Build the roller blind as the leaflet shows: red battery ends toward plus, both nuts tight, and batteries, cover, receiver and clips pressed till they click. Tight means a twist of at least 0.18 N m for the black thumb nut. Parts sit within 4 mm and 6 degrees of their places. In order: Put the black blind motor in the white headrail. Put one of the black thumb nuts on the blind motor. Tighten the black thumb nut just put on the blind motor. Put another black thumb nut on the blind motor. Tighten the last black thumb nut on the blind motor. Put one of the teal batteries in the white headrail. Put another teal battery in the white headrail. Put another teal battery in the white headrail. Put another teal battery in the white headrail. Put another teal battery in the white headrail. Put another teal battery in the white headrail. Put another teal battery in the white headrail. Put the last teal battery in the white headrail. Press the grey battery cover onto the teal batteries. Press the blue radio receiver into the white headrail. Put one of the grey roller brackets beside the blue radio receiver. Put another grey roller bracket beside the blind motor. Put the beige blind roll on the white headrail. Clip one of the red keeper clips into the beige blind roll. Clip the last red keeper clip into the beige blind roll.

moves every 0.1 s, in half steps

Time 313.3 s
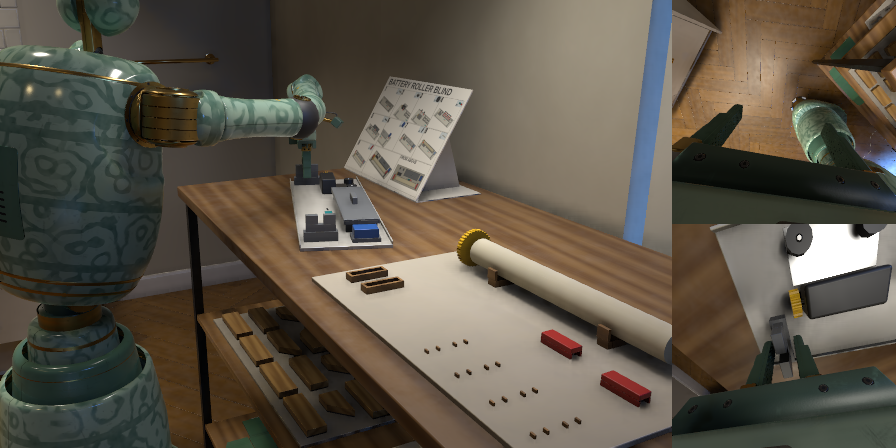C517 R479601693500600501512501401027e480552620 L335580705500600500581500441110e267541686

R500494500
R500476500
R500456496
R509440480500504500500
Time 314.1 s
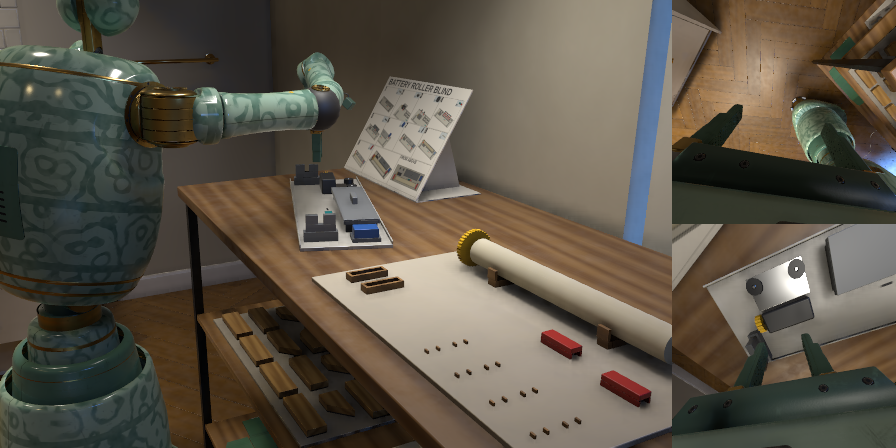C517 R488587675500600502496502400061e491545606 L335580705500600500581500441110e267541685

R568490375497534501500e558512384
R568494375497534501500
R568496375497534501500
R568498375499534502500
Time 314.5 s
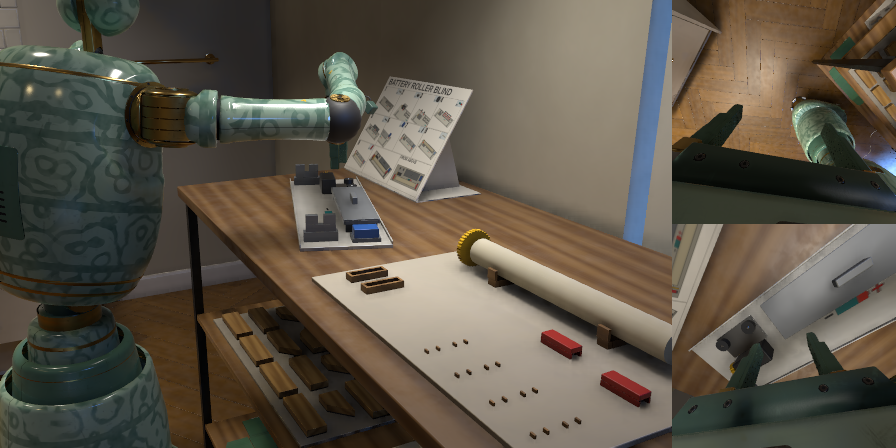C517 R502586650500600501472501404061e501547581 L335580705500600500581500441110e267541685

R568498375499532502500
R568500373497532501500
R568500373497534501500
R568502375498534499500
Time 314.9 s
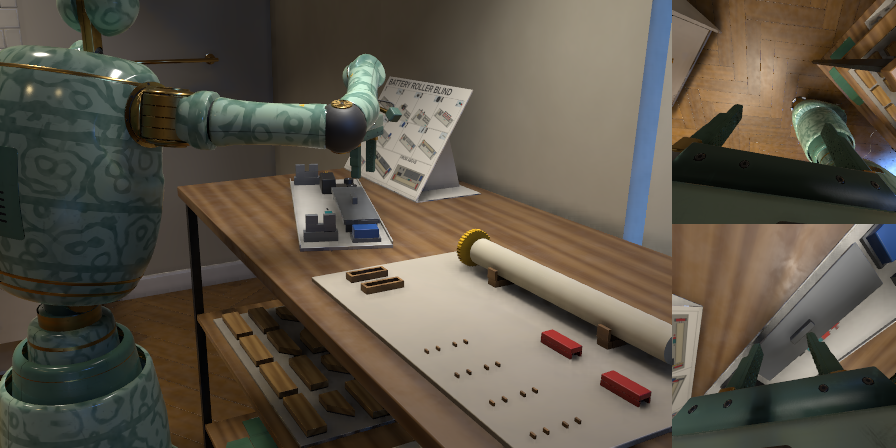C517 R517585624500600501450501413061e503547557 L335580705500600500581500441110e267541685

R568502375498534499500
R568502375500532500500
R569502376500532500500
R567502377497532501500
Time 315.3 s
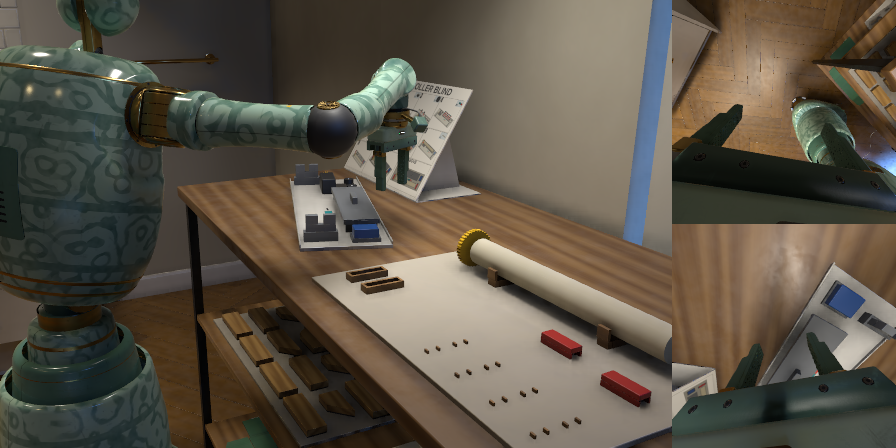C517 R529586602500600502433501425061e498545536 L335580705500600500581500441110e267541685

R567502377497534501500
R567504377498534499500
R566502379500532500500
R559502391500528500500
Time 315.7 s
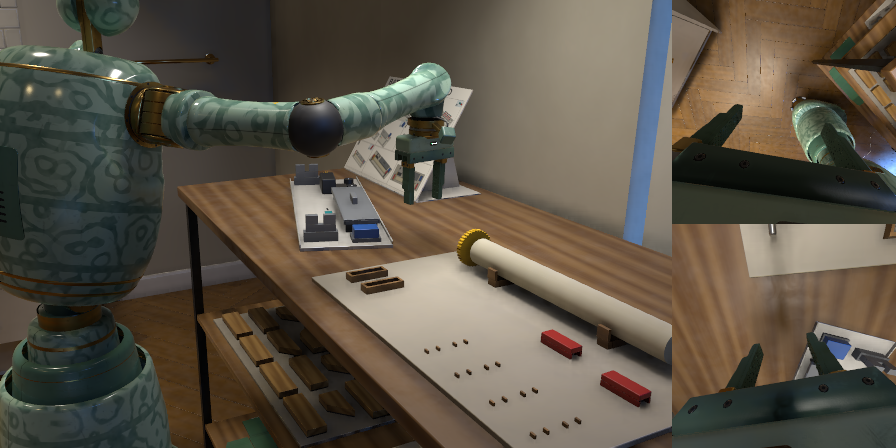C517 R545587573499600501416500446061e493542524 L335580705500600500581500441110e267541685

R552502408498524499500
R535502435498518499500
R522502460499512497500
R510500481
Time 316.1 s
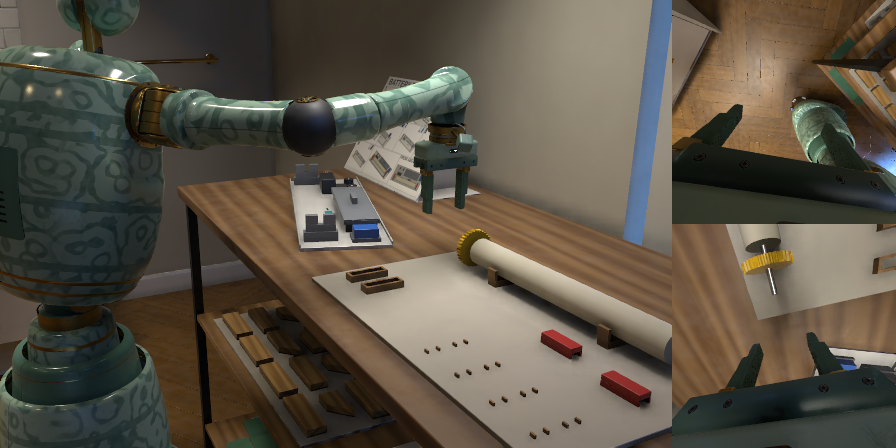C517 R551588561500600501410501456061e491541521 L335580705500600500581500441110e267541685

hold
hold
hold
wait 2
R499498502
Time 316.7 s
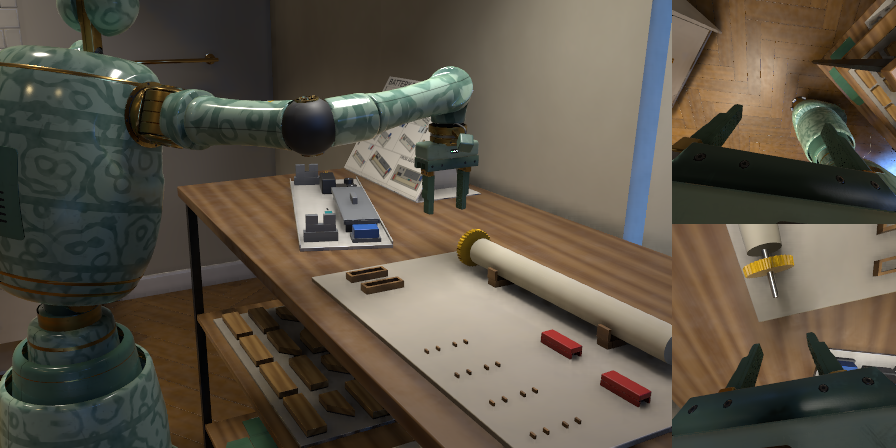C517 R552588561501600501410501456061e490541521 L335580705500600500581500441110e267541686

hold
R499500502
hold
R500500500
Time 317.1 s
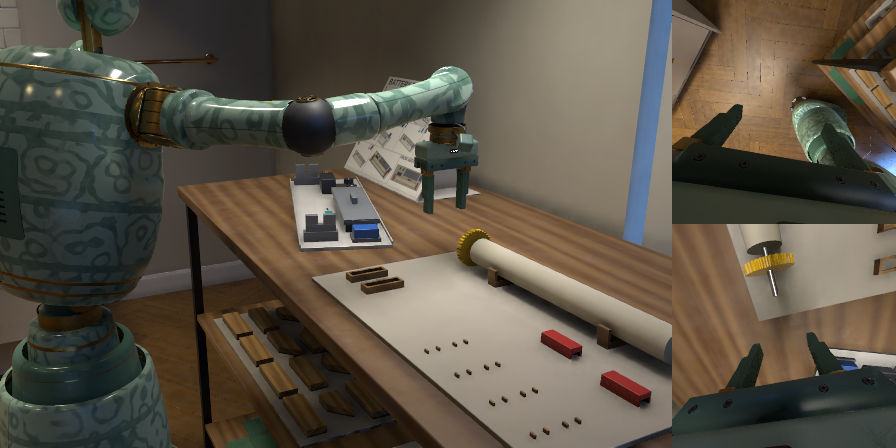C517 R552588561501600501410501456061e491541521 L335580705500600500581500441110e267541686

hold
B499497500
B495491500
B491485500
B488479500
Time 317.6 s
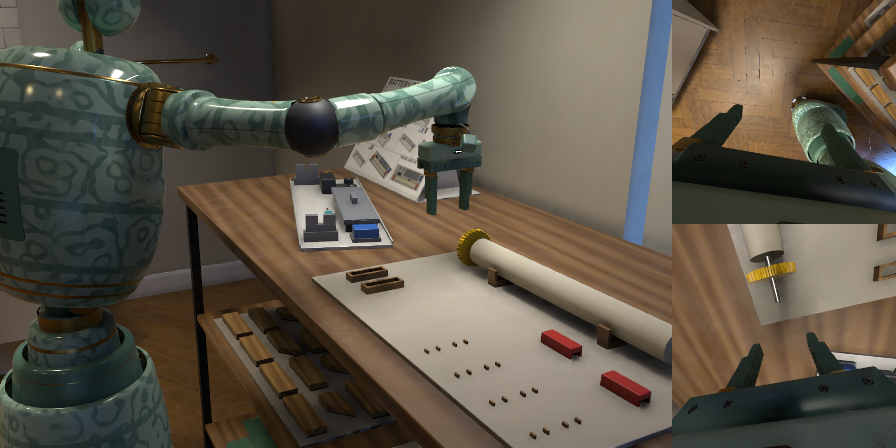C517 R553588558501600500410501456061e492541518 L337580702500600500581500441110e269541682

B485473500
B482468501
B480463501
B478460501
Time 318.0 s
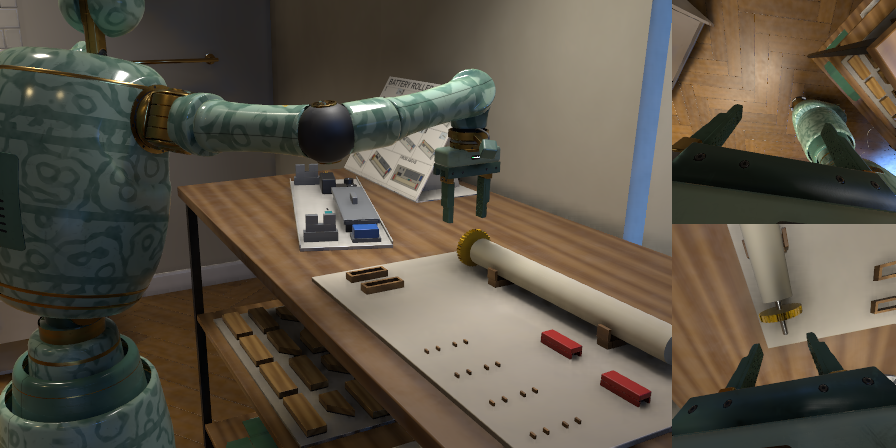C517 R559588547501600500410501456061e499541505 L342580691500600500581500441110e275541669

B476457500
B474455500
B474453501
B474454501
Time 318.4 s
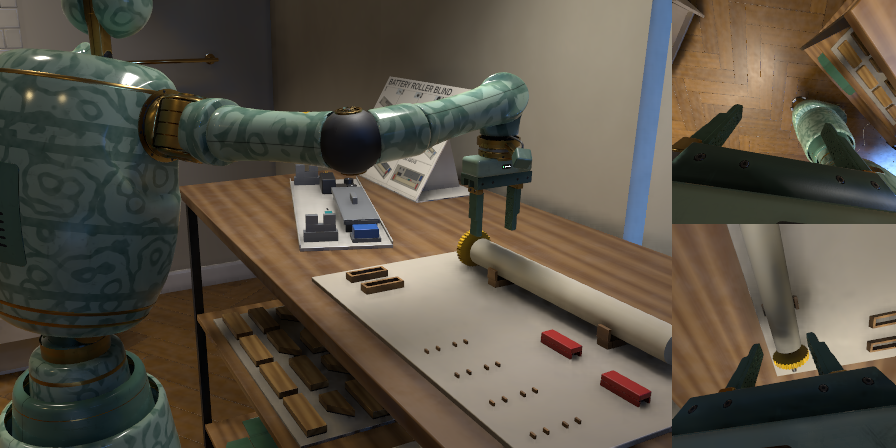C517 R569588525501600501410501455061e508541486 L352580669500600500581500441110e284541649

B475455500
B476458500
B478461500
B480464501
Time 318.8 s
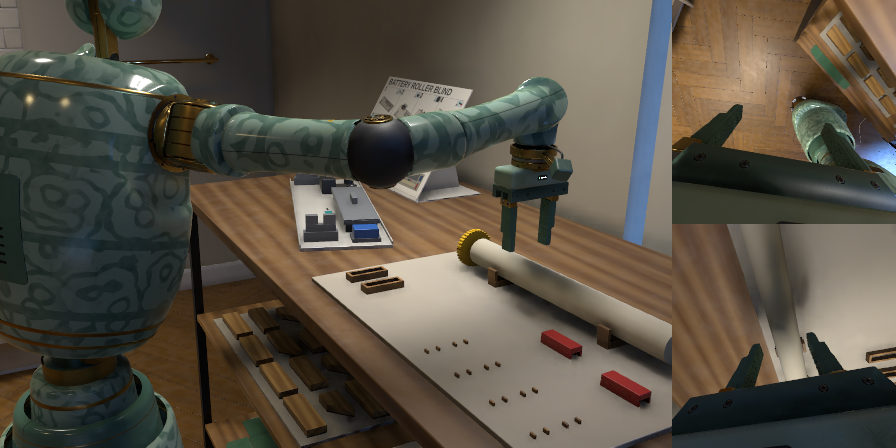C517 R577588507501600501410501455061e516541467 L360580651500600500581500441110e293541631

B483468501
B485474500
B488480500
B492486500
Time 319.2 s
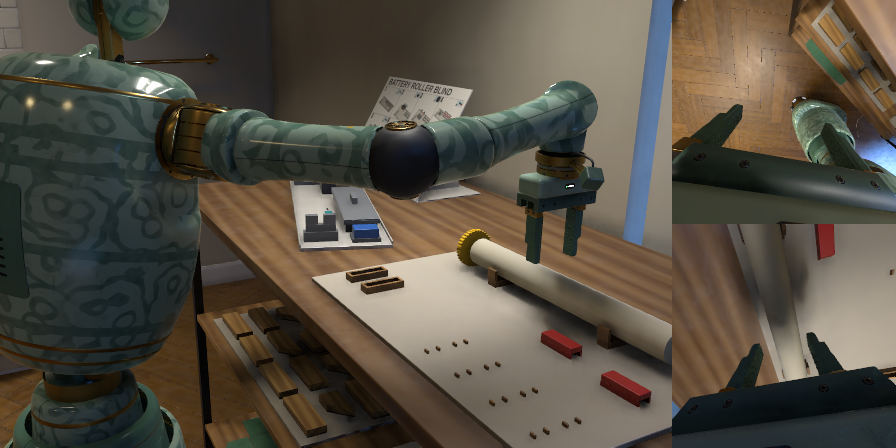C517 R583588495501600501411501455061e522541456 L366580639500600500581500442110e298541619

B496493500
hold
hold
hold
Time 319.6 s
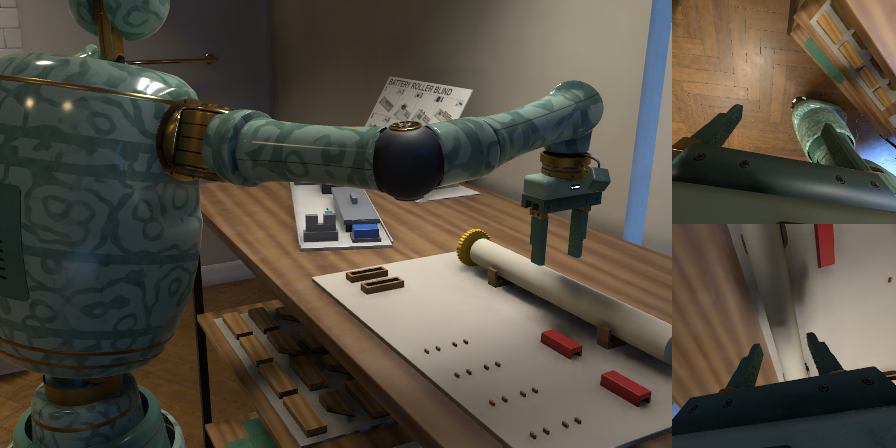C517 R584588494501600501411501455061e523541454 L366580637500600500581500442110e299541617

hold
hold
hold
hold
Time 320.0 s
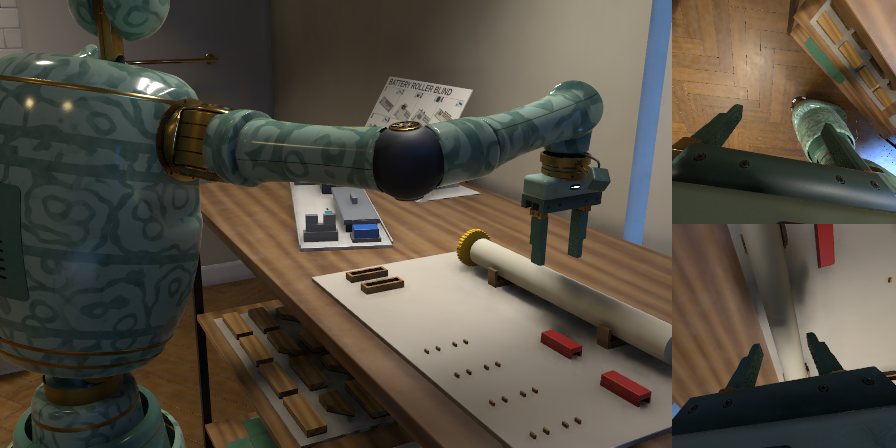C517 R584588494501600501411501455061e523541454 L366580637500600500581500442110e299541617

hold
hold
R500520496
R499542493
R500554491500502500500
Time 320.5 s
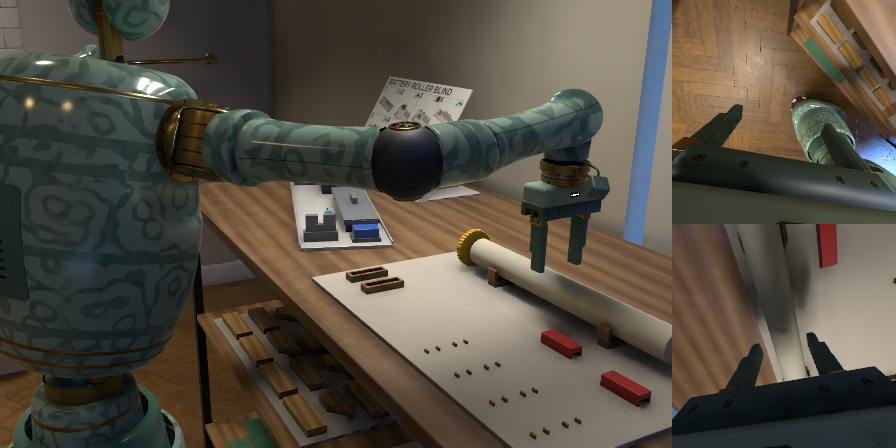C517 R584592493501600500411501455061e523541453 L366580637500600500581500442110e299541617

R501552494
R499540497
R498528499
R498514499
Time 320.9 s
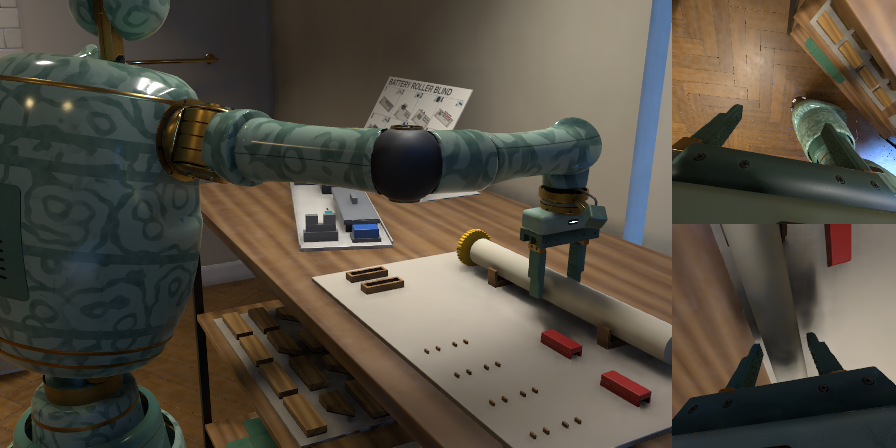C517 R584601493501600501410501456061e522542453 L366580637500600500581500442110e299541617

hold
hold
hold
R500500500500500500472
hold
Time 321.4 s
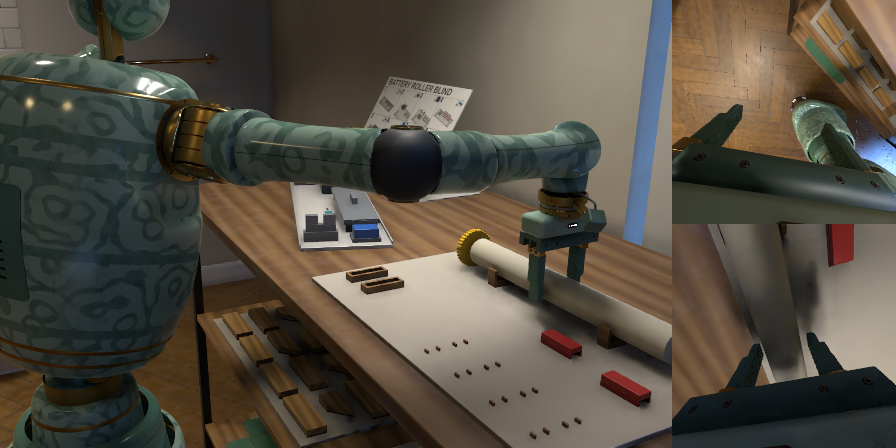C517 R584602493501600501410501456057e522542453 L366580637500600500581500442110e299541617

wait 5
R501498498
hold
hold
R499500497
hold
hold
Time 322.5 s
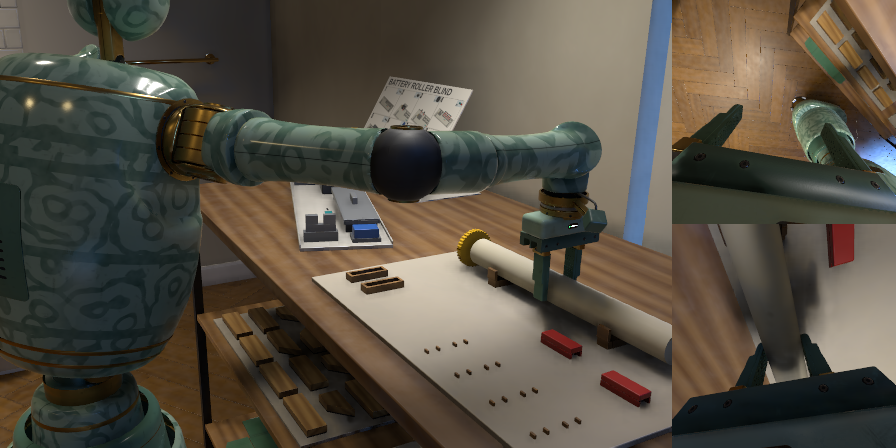C517 R584602492501600501410501456045e522542453 L366580637500600500581500442110e299541617

R501478498
R496456503
R481448526500502500500
R462452554500504500500
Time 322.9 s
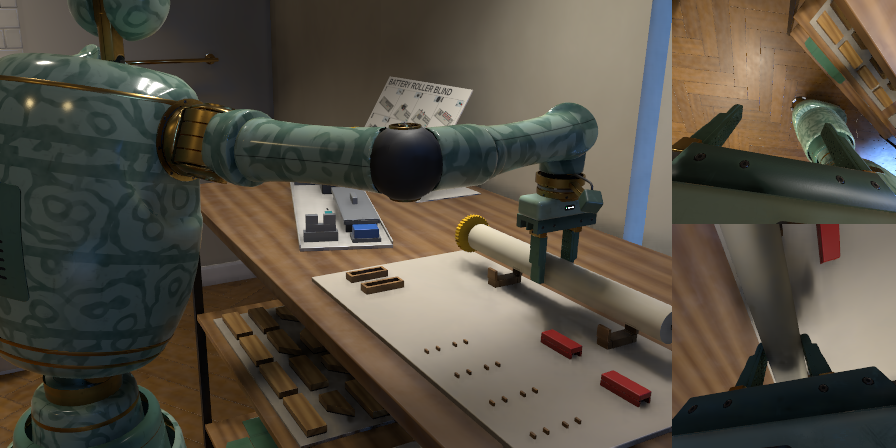C517 R582594496501600500410501457045e522541453 L367580637500600500581500442110e299541617

R442460582500504500500
R430470601502506501500
R422480610502506501500
R420484614501506503500
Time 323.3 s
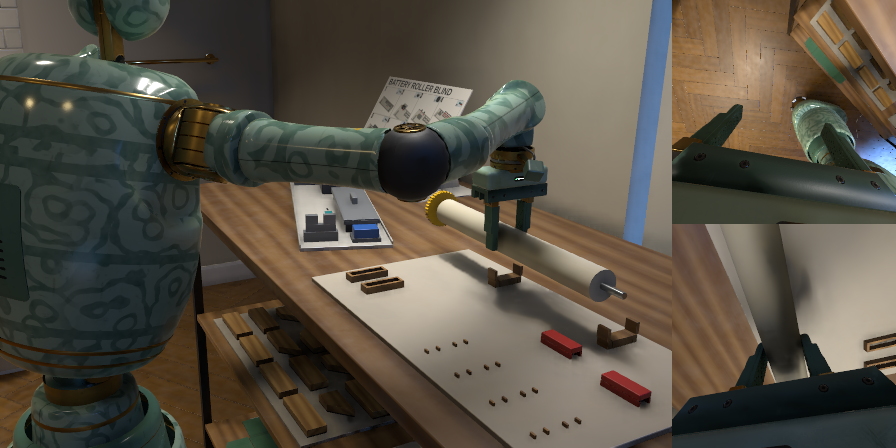C517 R567589516501600500408501462045e524542456 L367580637500600500581500442110e299541617

R418484615501506503500
R418486615502506501500
R420488614502506501500e529518573
R420490614502506501500e529514586
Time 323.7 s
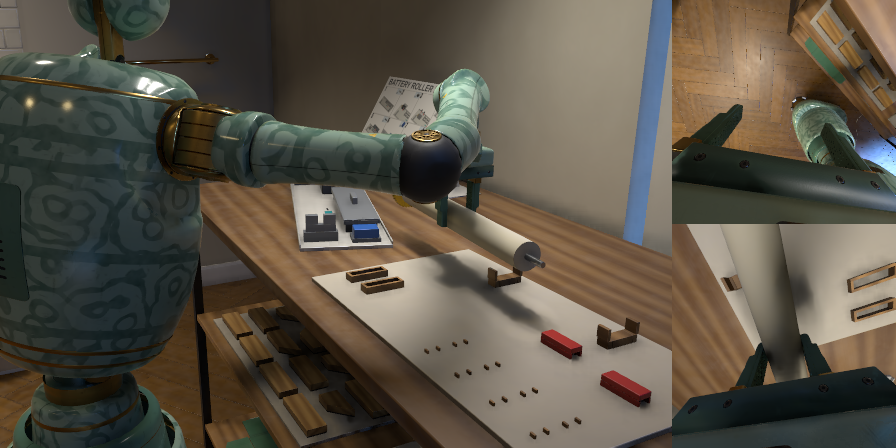C517 R551586540501600500405501468045e530546469 L367580637500600500581500442110e299541617

R420490614502506501500e526514596
R419492613502506501500e520516602
R419492613502506501500e513514610
R419492613502504501500e506508615
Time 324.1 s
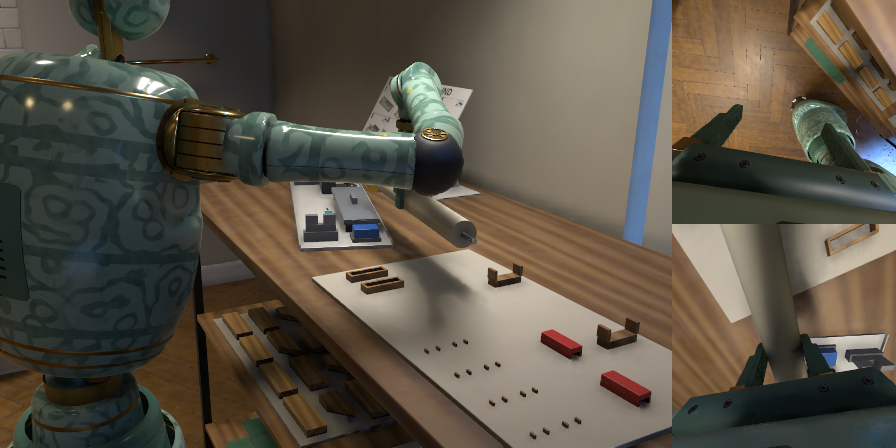C517 R534585564501600500404501473045e535549490 L367580637500600500581500442110e299541617

R420494614502504501500e498498617
R420494614502506501500e488492619
R419496613502506501500e479486618
R419496613502506501500e468490619
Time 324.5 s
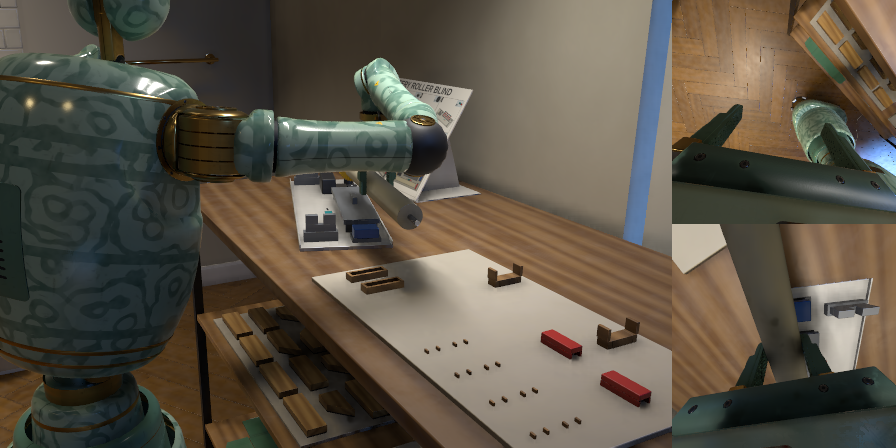C517 R518585587500600500403500478045e533548515 L366580637500600500581500442110e299541617

R420498614503506499500e457498618
R420498614503506499500e445498618
R420502614500506500500
R420502614502506501500
